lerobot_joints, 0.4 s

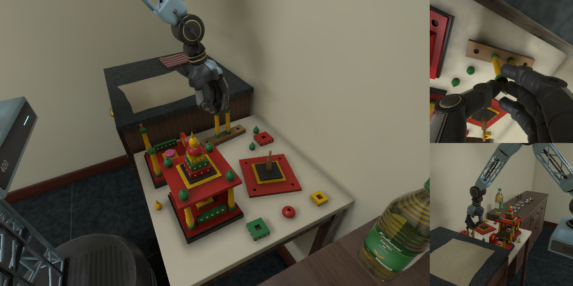R joints -28 39 -18 107 12 25 -23, 743 130 925, 21 -7 -97, 88 45 16, 4, tips 0 -13 175, 30 7 176, 0 15 178, -30 7 176. Torso joints 534. Base. Camera 504 -579 1364, 24 74 -63, 93 -36 -7
{"j1.pos": -27.5, "j2.pos": 38.8, "j3.pos": -18.5, "j4.pos": 106.9, "j5.pos": 11.6, "j6.pos": 25.0, "j7.pos": -22.6, "grip.pos": 3, "thumb_x.pos": 0.0, "thumb_y.pos": -12.7, "thumb_z.pos": 174.8, "index_x.pos": 30.3, "index_y.pos": 7.2, "index_z.pos": 176.5, "middle_x.pos": 0.0, "middle_y.pos": 14.6, "middle_z.pos": 178.5, "ring_x.pos": -30.3, "ring_y.pos": 7.0, "ring_z.pos": 176.4, "t1.pos": 533.5, "forward.pos": 0.0, "left.pos": 0.0, "turn_left.pos": 0.0}

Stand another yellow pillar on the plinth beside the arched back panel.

{"j1.pos": -30.6, "j2.pos": 35.4, "j3.pos": -20.5, "j4.pos": 108.5, "j5.pos": 10.5, "j6.pos": 27.2, "j7.pos": -19.7, "grip.pos": 0, "thumb_x.pos": 0.0, "thumb_y.pos": -9.0, "thumb_z.pos": 173.3, "index_x.pos": 30.3, "index_y.pos": 7.2, "index_z.pos": 176.3, "middle_x.pos": 0.0, "middle_y.pos": 9.1, "middle_z.pos": 176.5, "ring_x.pos": -30.3, "ring_y.pos": 7.2, "ring_z.pos": 176.4, "t1.pos": 533.5, "forward.pos": 0.1, "left.pos": 0.0, "turn_left.pos": 0.0}
